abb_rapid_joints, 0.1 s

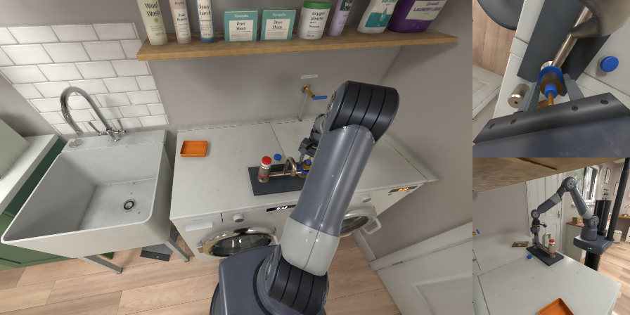R joints 33 44 80 0 56 -166, 475 -267 96, 0 0 -100, 73 68 0, 50. Torso joints 548. Camera 19 139 722, 66 -11 -75, -17 -99 0
MoveAbsJ [32.8,44.4,80.1,0.1,55.6,-166.0], vmax, fine, tool0;
g_MoveTo 49.8;
Set_torso [548.3];

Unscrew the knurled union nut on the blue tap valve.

MoveAbsJ [32.8,44.3,80.1,0.2,55.7,-142.7], vmax, fine, tool0;
